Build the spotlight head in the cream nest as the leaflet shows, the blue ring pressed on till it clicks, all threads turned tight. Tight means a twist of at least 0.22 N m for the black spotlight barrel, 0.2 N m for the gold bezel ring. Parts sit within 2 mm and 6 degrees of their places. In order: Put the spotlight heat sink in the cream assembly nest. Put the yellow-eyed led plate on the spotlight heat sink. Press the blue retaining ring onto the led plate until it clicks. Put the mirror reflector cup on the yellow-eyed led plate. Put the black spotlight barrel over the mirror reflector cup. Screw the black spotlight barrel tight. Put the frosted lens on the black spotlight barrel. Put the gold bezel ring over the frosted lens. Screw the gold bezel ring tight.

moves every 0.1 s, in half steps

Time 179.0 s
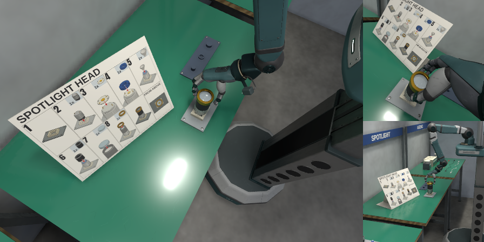C566 R538657344490597479408499540061t514506625i525582625m506582625e544525350

R494496489564410481500
R497498486566406491500i499502500
R501500485566408503500t501501500i499501500
R507502486566410513500
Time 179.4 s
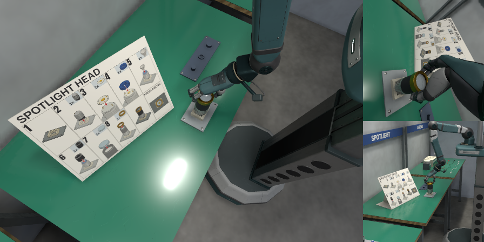C566 R538657343496598517402499482062t515507625i524585625m506585625e545519344

R510504488564418526500
R510506490562430533500
R511506494552446535500
R509506496539464531500
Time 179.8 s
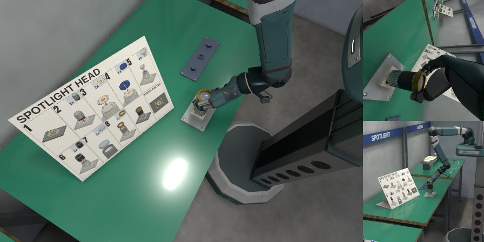C566 R538657342457576548426500433062t515508625i524585625m506585625e543532338

R506504499520482518500
R502502500507494507500
hold
hold
Rt500505500i500495500m500495501
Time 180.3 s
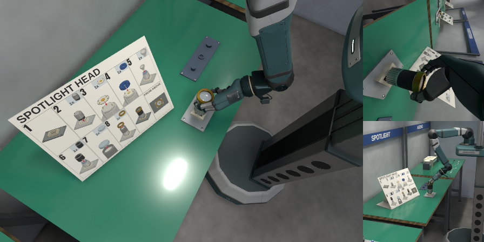C566 R538657342450571550429500429062t515508625i524585625m506585625e542538337

R500500500498502498500
Ri500495500m500495500
R500500500498502498500t500499500i500495500m500500499
R500500502498502498500t500502500i500499500m500498499
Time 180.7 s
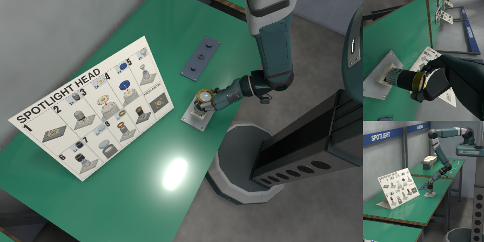C566 R538658342452572549428500430057t515509625i524580625m506581625e542538337

R500498502498502498500t500507500i500498500m500497500
R500498500497502496500t501512499i500497499m500495499
R498500500495504495500i499496499m500495499
R496498503485514489500t501511499i499494500m500494499
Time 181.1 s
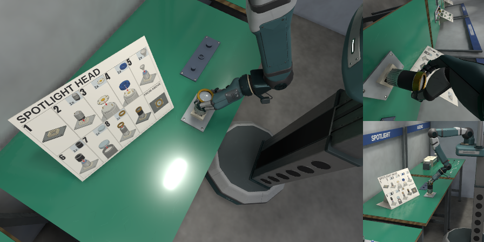C566 R538658342455575548426500432054t515511624i524580625m506580625e542536337

R493496504473526479500
R491494506455546470500
R489494508442564467500
R490494510437578472500
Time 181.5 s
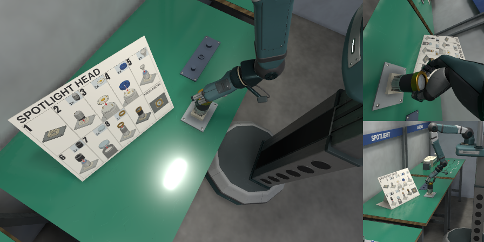C566 R538657343488595529407499464054t514511624i524580626m506580625e544523341

R492496512435586482500
R496496513436590494500
R500498512438590504500
R504502511438588514500
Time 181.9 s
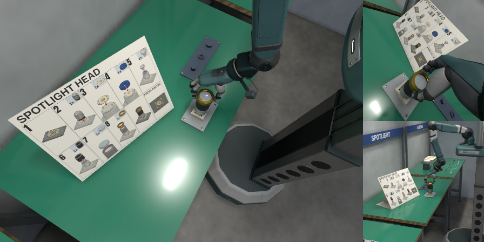C566 R538657343495599487404499527053t514511624i524580626m506579625e545520348

R508502511438586525500
R510504510440576534500
R512506508445564540500
R511506506455548540500
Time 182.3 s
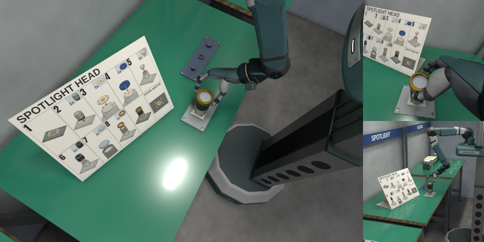C566 R538657344459582460430500572054t514511624i524580626m506580625e543534352

R509506504466532535500
R504504501482516522500t504511499
hold
hold
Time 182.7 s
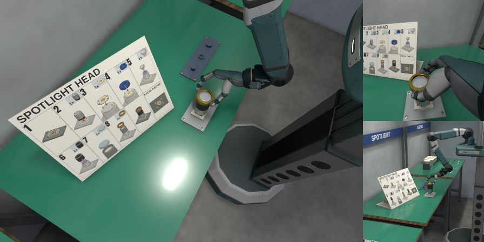C566 R538657344444571457438500579054t515511624i524580626m506579625e544546353

hold
Rt501506500i500497500m500498500
R500500500503498495500t499500500i500499500m500499500
R498498498513488485500t500498500i500502500m500502500
R493496497525476473500t500496500i500504500m500504500
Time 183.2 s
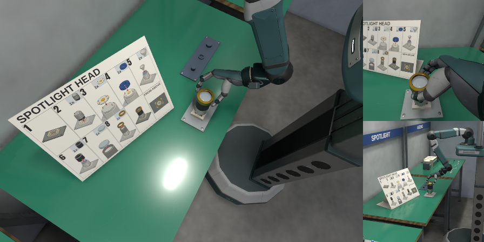C566 R538658344452577458434499575057t514509624i524581626m506581625e544543353

R489494496540460464500i500504500m500504500
R489494494551444459500
R490494492558428462500t500501500i500502500m500502500
R492494489561418469500
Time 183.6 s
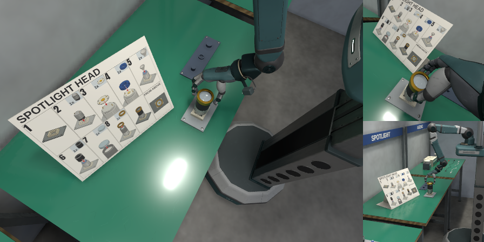C566 R538658344485596475412498547063t514507624i524585626m506584625e544525350

R495496487564412481500
R497498486564408491500
R502500487566408503500
R505502487566410513500
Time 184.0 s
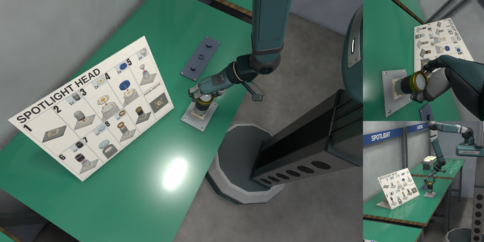C566 R538657343493597523403499474062t515508624i524585626m506585625e544520344

R510504488566418524500
R512506489562428533500
R511506494552446535500t501500500i500500499
R509506496539464531500
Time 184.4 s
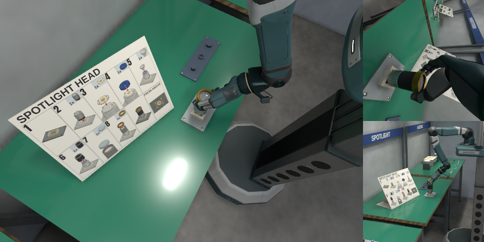C566 R538657342457576548426500433062t515508624i524585625m506585625e543532338

R506504499520482520500
hold
hold
R500500500500500500500
Rt500505500i500494500m500495500
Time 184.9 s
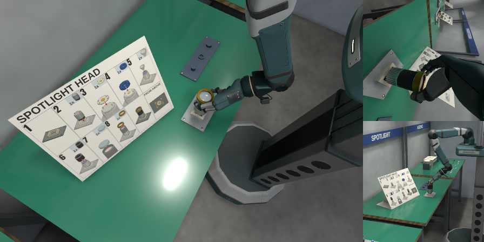C566 R539658342450571550429500429062t515508624i524585625m506585625e542539337

R500500500500500498500
R500500500498502498500t500505500i500494500m500495500
R498500500498502498500t500501500i500499500m500500501
R500500500498502498500t500505500i500498500m500499500
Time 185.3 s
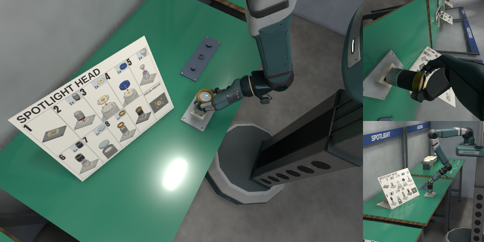C566 R538658342451572550429500430056t515510624i524581625m506582626e542538337

R500500502497502496500t500510499i499497500m500497499
Rt501512499i499496500m500495499
R498500500498502498500i499495500
R498498500495504497500t501511499i500493500m500494499
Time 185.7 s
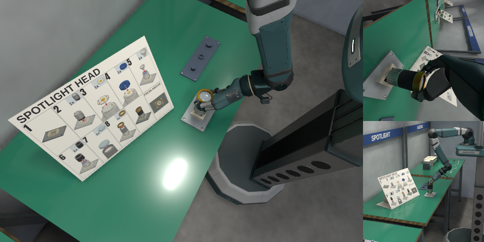C566 R538658342453573549428500431054t515512624i524581625m506581625e542537337

R496496503485514487500
R493496504473526477500
R489494506457546470500
R489494508444564466500
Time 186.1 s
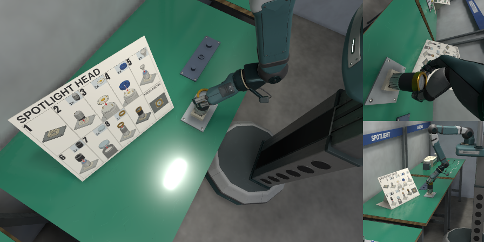C566 R538657342472587541416499445054t514511624i524580626m506580625e543527340

R490494510437578472500
R492496512435586482500
R496498513435590493500
R500498512435592503500
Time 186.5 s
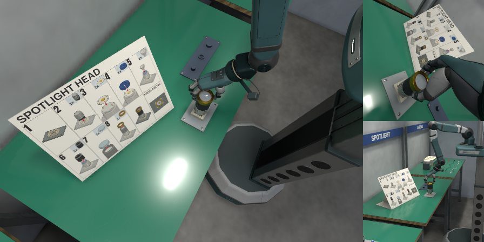C566 R538657343499600498401500511053t514512624i524580626m506580625e545519346

R504500511438588514500t503512499m500496500
R508502511438584525500
R510504510442576534500
R512506508445566540500
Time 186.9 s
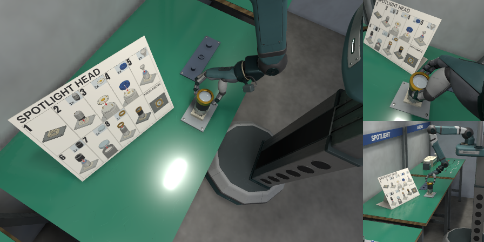C566 R538657344469588464423500564054t514512624i525580626m506580625e544529351

R509506506455548540500
R509506504466534535500
R507504503482518522500
Rt504511499i498494499
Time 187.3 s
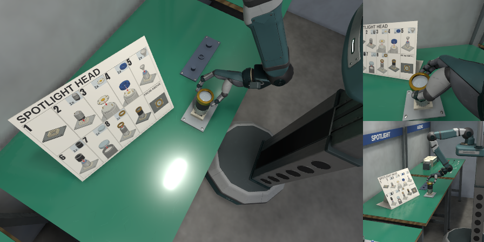C566 R539658344445571457438500579054t515512624i525580626m506580625e544545353

hold
R500500500500500500500
Rt502509500i499495500m500497500
Rt500503500i500498500m500499500
R498498500503498495500t500499500i500501500m500501500
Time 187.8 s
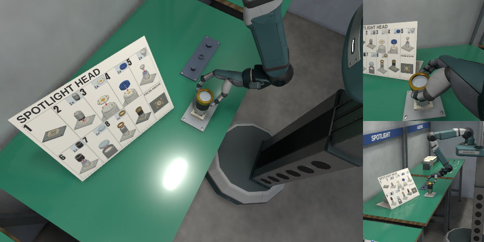C566 R539658344445571457438500579054t516511624i523581626m506580625e544546353

R496496499513488485500t500497500i500503500m500503500
R493496497525476473500t500497500i500504500m500504500
R491494494540460464500
R489494494551444459500t500498500
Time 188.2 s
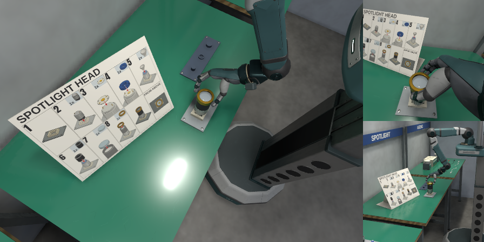C566 R538658344460583461429499571061t515508624i524584626m506584625e543534352

R490494492558428462500t500499500i500501500m500501500
R492494489561418469500t500501500
R495496487564410481500
R497498486564408491500
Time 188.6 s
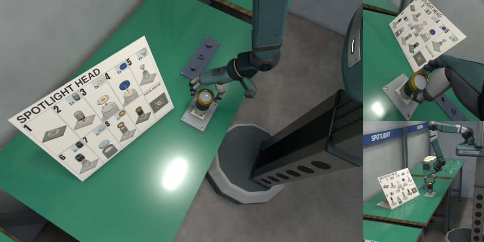C566 R538657343498600495401499516063t515508624i524585626m506585625e545520347

R502500487566406503500
R505502487566410513500
R510506488564418526500
R510506490562428533500
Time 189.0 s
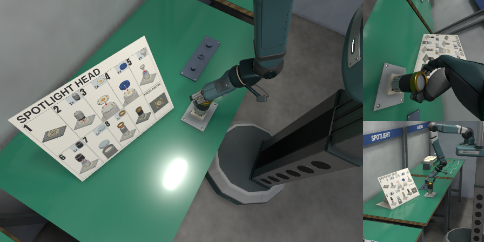C566 R538657343480591536412499453062t515508624i524585626m506585625e544524341

R511506494552446535500
R509506496539464531500
R506504499520482518500
R502502500507494507500
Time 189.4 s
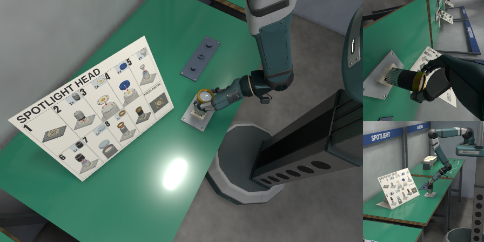C566 R538658342452572550429500430062t515508624i524585626m506585625e542538337

hold
hold
Rt500505500i500497500m500495500
R500500500498502498500
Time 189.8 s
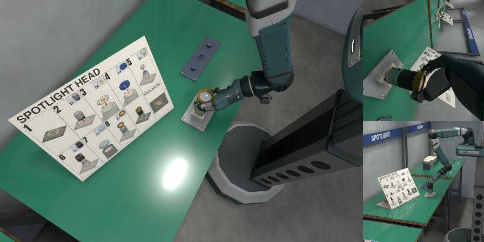C566 R538658342450571550429500429058t515510624i524584626m506583625e542538337

Rt499500500i500496500m500495500
R500498500498502498500t500499500i500496500m500499500
R500498500498502498500i500496500
R500500500498502498500i500495500m500501500
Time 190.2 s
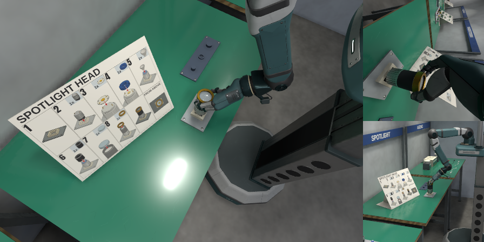C566 R538658342452572549428500430057t515509624i524580626m506581625e542537337

R500500500497502496500t500503500i500499500m500499500
R500500502495504495500t500508500i500498500m500496500
R496498503485514487500t501512499i500496499m500495499
R493496504473526477500m500495499
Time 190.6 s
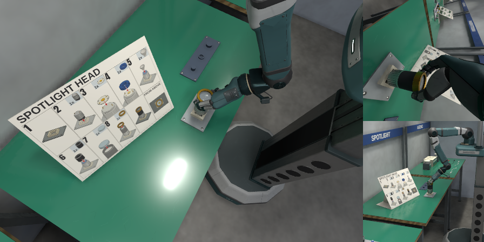C566 R538658342458577548425500434055t514511624i524580626m506580625e543534338

R491494506457546470500t502511499i499493499m500494499
R489492508445564468500
R490492510438578474500
R492494512435586482500
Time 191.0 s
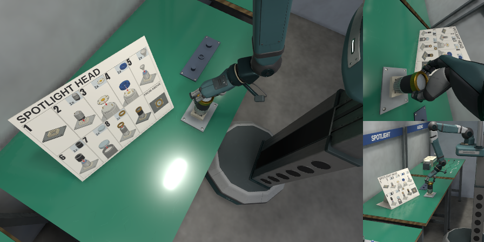C566 R538657343495598520402499478053t515511624i524579625m506579625e544521343

R496496513435590493500
R500498512435592503500
R504502511438590514500
R508502511438584525500
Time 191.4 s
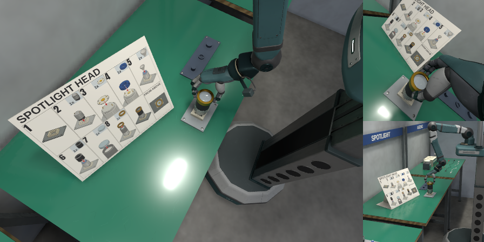C566 R538657343489597477409499542053t514511624i524579625m506579625e544522349

R510504510442576534500
R512506508445564542500
R511506506455548542500
R509506504466532535500
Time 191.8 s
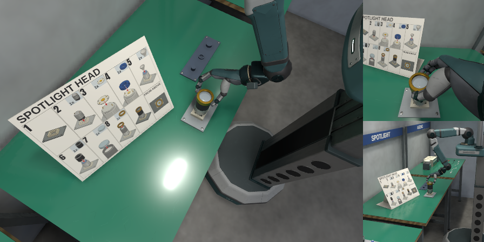C566 R538658344451576458435500576054t514511624i524579625m506579625e543539352

R506504501482518522500
hold
R500500500t503512499
R500500500500500500500
Rt503509500i500496500m500496500
Rt501503500i500499500m500499500
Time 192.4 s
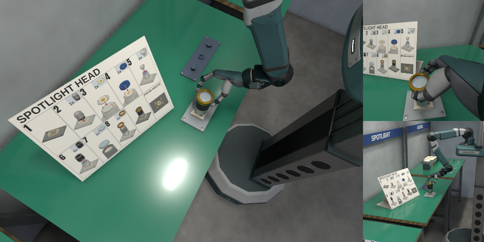C566 R538658344444571456438500579054t515511624i524579626m506579625e544546353

R500500500503498495500t500499500i500501500m500501500
R496498499513488485500t500497500i500503500m500503500
R493496497525476473500t500496500i500504500m500504500
R491494494540460464500
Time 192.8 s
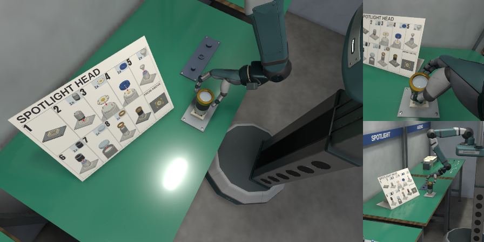C566 R538658344460583461429499571061t514507624i524583626m506583625e543539352

R489492494551444459500t500499500i500503500m500503500
R490492492558428464500t500501500
R492494489561418469500
R496498489564412481500t501502500
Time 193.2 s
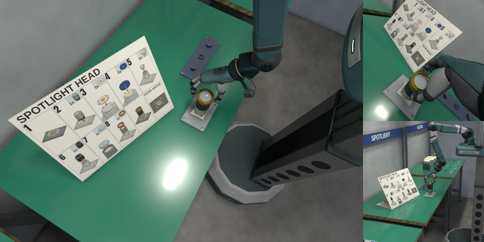C566 R538657344493599484405499532063t514507624i524585626m506585625e544522349

R497498486566408491500
R501500485566408503500
R505502487566410513500
R510506490566418524500
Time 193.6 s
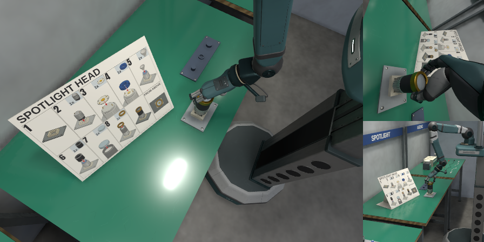C566 R538657343489595528406499466062t515508624i524585626m506585625e544522342

R511506492562430533500
R511506492552446535500
R509506494539464531500
R506504499520482520500
